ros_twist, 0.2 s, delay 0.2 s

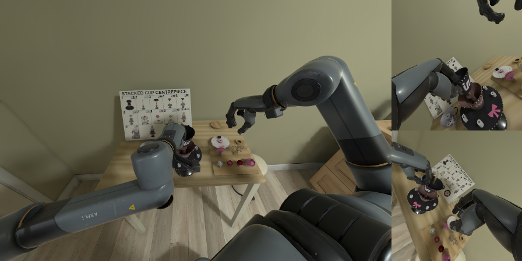R 336 -358 1040, 13 0 -99, 99 1 13, 19, tips 17 29 123, 25 65 125, 6 65 125, -13 40 66. L 446 -200 969, 39 -32 -87, -67 55 -50, 0, tips 16 -41 123, 24 -54 124, 6 -55 124, -14 -43 56. Base. Head -34 39. Camera 122 -48 1305, 65 -44 -62, -56 -83 0

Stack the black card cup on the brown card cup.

right_twist: {linear: {x: 0.000, y: 0.000, z: 0.000}, angular: {x: 0.00, y: 0.00, z: 0.00}}
right_gripper: {position: 0.019}
right_thumb: {thumb_x: 0.000, thumb_y: 0.000, thumb_z: 0.000}
right_index: {index_x: 0.000, index_y: 0.000, index_z: 0.000}
right_middle: {middle_x: 0.000, middle_y: 0.000, middle_z: 0.000}
right_ring: {ring_x: 0.000, ring_y: 0.000, ring_z: 0.000}
left_twist: {linear: {x: -0.001, y: 0.000, z: -0.002}, angular: {x: 0.00, y: 0.00, z: 0.00}}
left_gripper: {position: 0.000}
left_thumb: {thumb_x: 0.000, thumb_y: 0.000, thumb_z: 0.000}
left_index: {index_x: 0.000, index_y: 0.000, index_z: 0.000}
left_middle: {middle_x: 0.000, middle_y: 0.000, middle_z: 0.000}
left_ring: {ring_x: 0.000, ring_y: 0.000, ring_z: 0.000}
cmd_vel: {linear: {x: 0.000, y: 0.000}, angular: {z: 0.00}}
head: {pan: 0.00, tilt: 0.00}
